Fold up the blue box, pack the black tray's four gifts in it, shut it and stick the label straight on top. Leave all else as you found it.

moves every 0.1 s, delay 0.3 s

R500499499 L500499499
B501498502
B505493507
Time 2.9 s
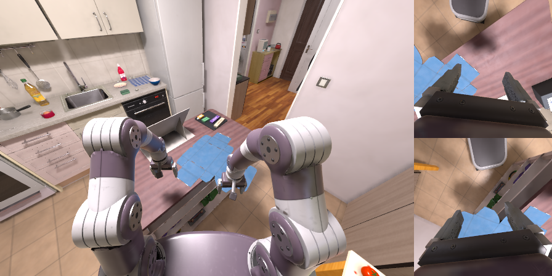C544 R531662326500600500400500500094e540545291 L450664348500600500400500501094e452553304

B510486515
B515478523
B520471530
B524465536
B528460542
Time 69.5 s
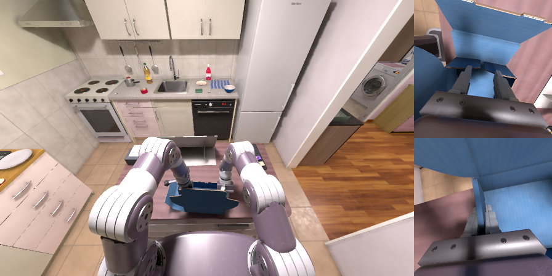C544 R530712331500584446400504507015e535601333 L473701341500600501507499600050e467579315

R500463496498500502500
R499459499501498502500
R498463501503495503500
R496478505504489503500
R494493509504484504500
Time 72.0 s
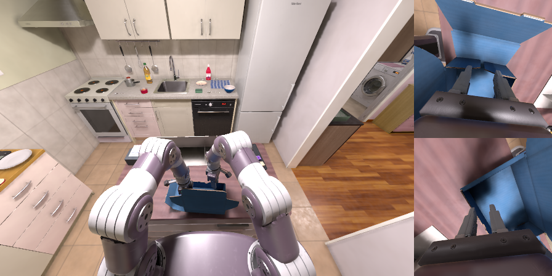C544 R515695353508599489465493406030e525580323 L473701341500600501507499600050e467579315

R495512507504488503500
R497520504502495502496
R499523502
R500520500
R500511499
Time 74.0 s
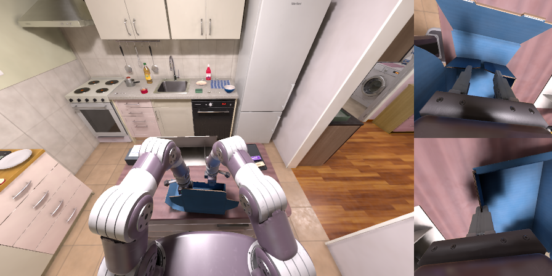C544 R512705358501600499492499400002e523588325 L473701341500600501507499600049e467579315

L499469498499499500505
L494473496497493498500
L487481494495487495511
L483486494494484494500
R500500499501499500500 L483488494493483494503
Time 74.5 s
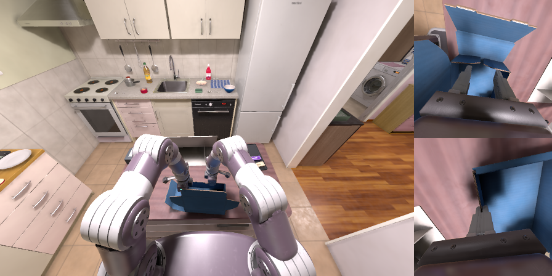C544 R512705358501600499492499400002e523587324 L473692341500600501507499600050e466572310

R500500498501498500500 L482491494493483494500
R500500497500496500500 L481493495493483494500
R501500496500495500500 L480496495494483494500
R501500496500495500500 L480498495494484494500
R500500497500495500500 L480499495494484495500
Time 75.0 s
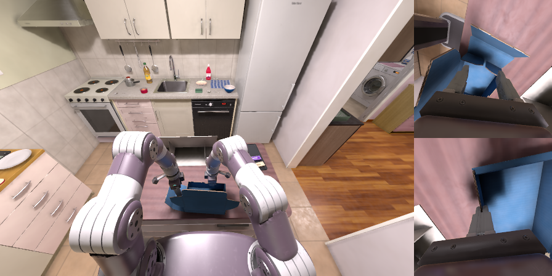C544 R512705358501600500493500400002e524587324 L465684339512599492479511597062e456567309

R500500497500496500500 L480499496493484495500
R501500497500497500500 L480499496493483494500
R501500498 L479499496494483494500
L480499495494484495500
L481500496494484495500
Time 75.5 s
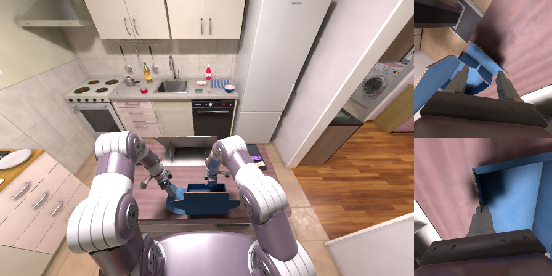C544 R511705357501600500501500400002e523587324 L453683337526595486453526584062e445569310

L484502495494484494500
L486504495494483494500
L488507494494483495500
L491509493494484495500
L494511492494484494500
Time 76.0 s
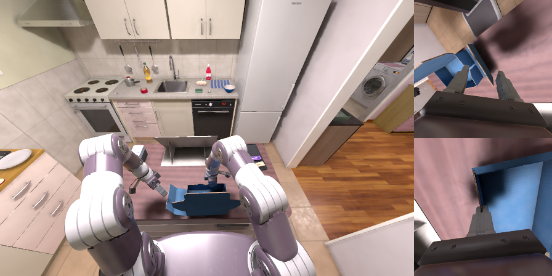C544 R512705356501600500502500400002e523587324 L443683335542590485433541562062e432572310

L496514492494483494500
L498516492494483494500
L500518491494484494500
L502519490494484495500
L502518490494484495500
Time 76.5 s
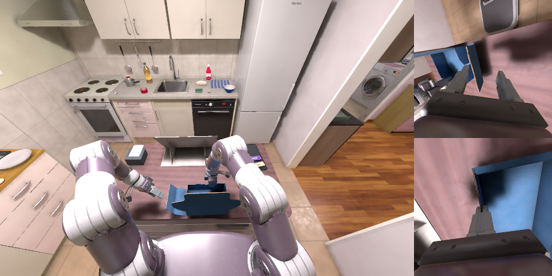C544 R512705356501600500502500400002e523587324 L438689332555583490424555534062e422580310

L502515491495486495500
L501512493496489497500
L501507496498494499500
hold
hold
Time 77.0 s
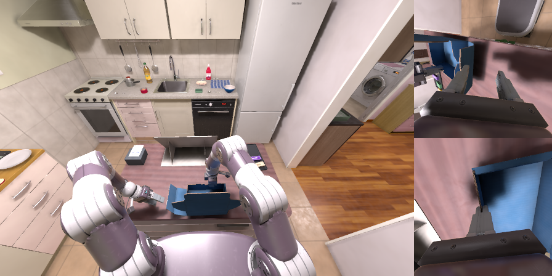C544 R512705356501600500502500400002e523587324 L438699328565576499425565504062e414590309

hold
hold
hold
hold
L502498500
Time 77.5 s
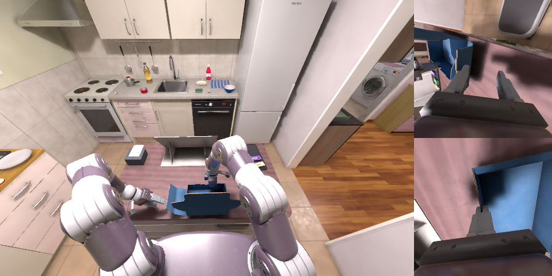C544 R512705356501600500502500400002e523587324 L438701327566575501425566499062e413592309

hold
L501499499
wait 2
L511501499500499498500
L522504498500499496500
L532506498500500496500
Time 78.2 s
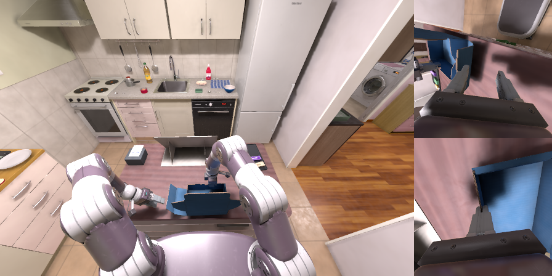C544 R512705356501600500502500400002e523587324 L438701327566575501425566499062e413592309

L538506499499501496500
L540504500497503498500
L539502500496504499500
L536497500494505500500
L531492500493507501500
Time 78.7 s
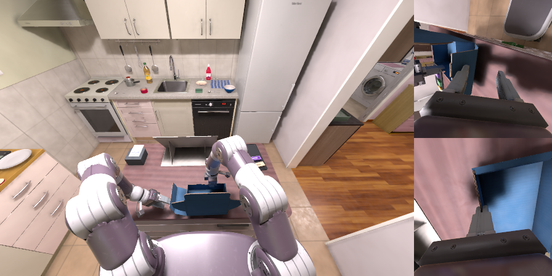C544 R512705356501600500502500400002e523587324 L450703327570571500429570498062e418595312

L527488500491509504500
L524487500489510507497
L522490500489509510497
L519494500489508512500
L518498500490507513500
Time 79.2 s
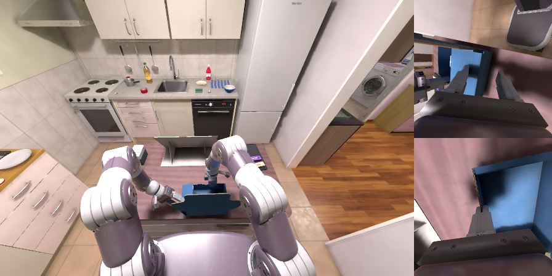C544 R512705356502600500503500400002e523587324 L467701327568571483427569498062e433593320

L517501500490506514500
L512503500492504516500
L507504500494503517495
L504505500495502517500
L501505499495501518490
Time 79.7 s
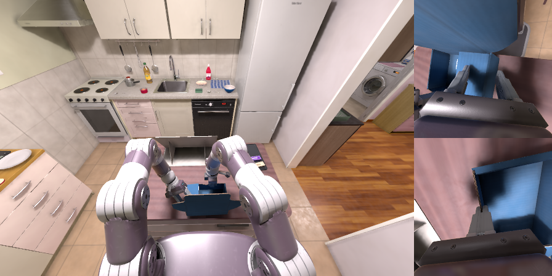C544 R512705356502600500503500400002e523587324 L477699327547578459414550498059e451589325

L498506499496501518500
L497508499498501518488
L495512499498500517500
L495515500499500514496
L494519499497500509500
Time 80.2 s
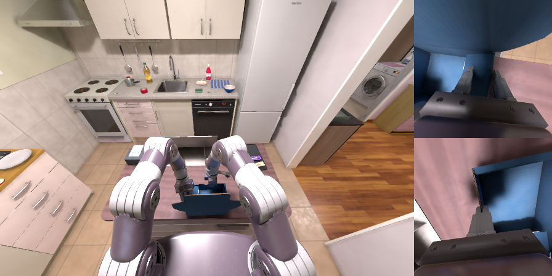C544 R512705356502600500503500400002e523587324 L478701327518584450402520497044e464590327

L495522498496500505490
L494515498497500503492
L492513498498501502490
L490509498499501502490
L490506498500501503490
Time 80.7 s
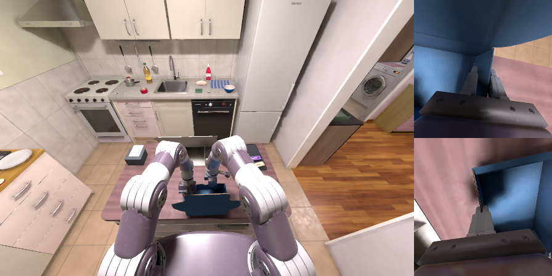C544 R511705357502600500503500400002e522587324 L476707328500584445400498497026e469597330

L490505498500501503490
L491504498500501503490
hold
hold
L493503497500500504490
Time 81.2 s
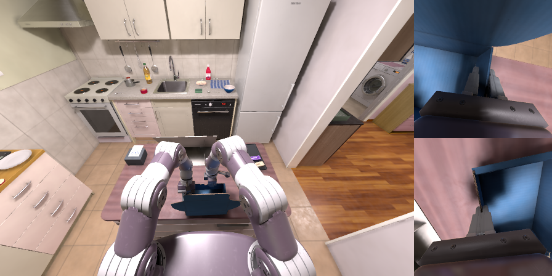C544 R510705357501600500502500400002e522587324 L474708328500583444400498497021e467598330

hold
hold
L496501496
L496500496
L497499496
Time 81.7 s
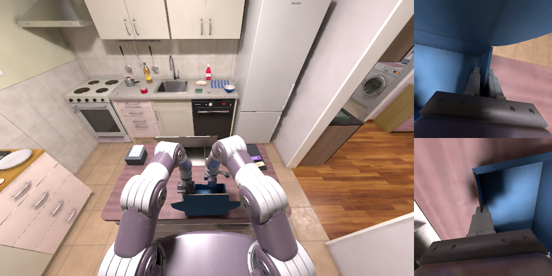C544 R511705356500600499502499400002e523587324 L474708328500583445400498497018e468598330

hold
hold
hold
L497499497499501503492
L498500497499501502506
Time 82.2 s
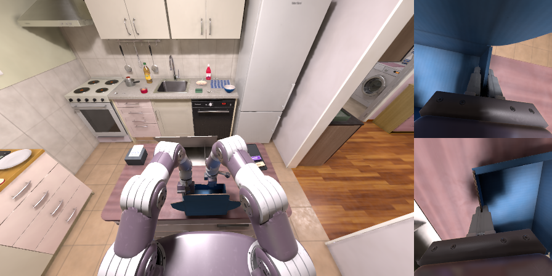C544 R511705356500600499502499400002e523586324 L474708328500583445400497497016e468598329

L498503497499500502500
L498507496
L498506496
hold
hold
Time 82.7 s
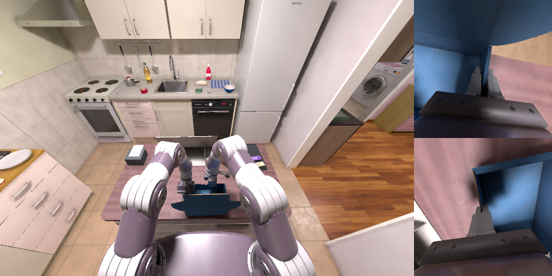C544 R511705356500600500502500400002e523587324 L474708328499583445400497497014e468598330

hold
hold
hold
L498511496
L499516496
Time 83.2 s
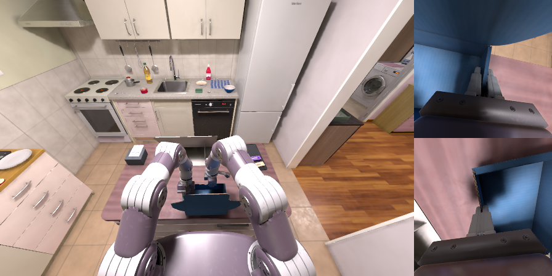C544 R511705357501600500502500400002e523587324 L474709328498583445400496497014e468599330

L499522496
L499526496
L499526496
L498523496499499502510
L498519495497499503503
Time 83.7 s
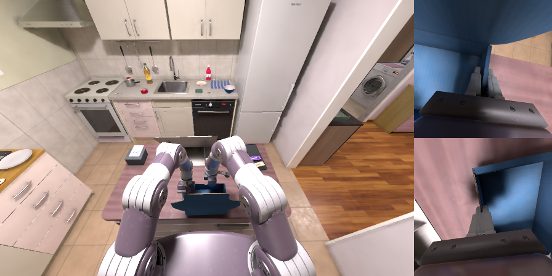C543 R511705357501600500502500400002e523587325 L474710329498583444400496498015e469601331

R500500501 L500495500498500499500
R500500502499500500500
hold
R501500499 L500499497496500500497
hold
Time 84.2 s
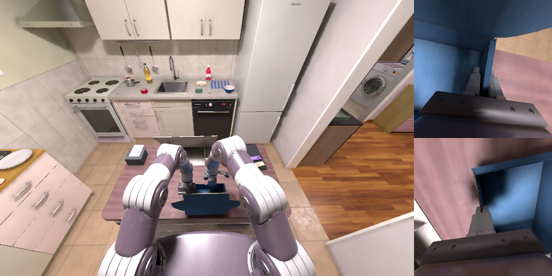C544 R511705357501600500502500400002e523587325 L473713330498587450400496498018e469600330

hold
hold
L500496497498500499505
L500491495497500498510
L500480495497500498500
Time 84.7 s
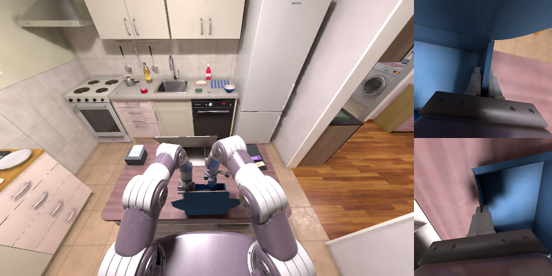C544 R511705357501600499502499400002e523587324 L473712329498585447400497498015e468601330

L500469496
L500459497
L498456498501501499500
L488465502504506498500
L476477506506511497503
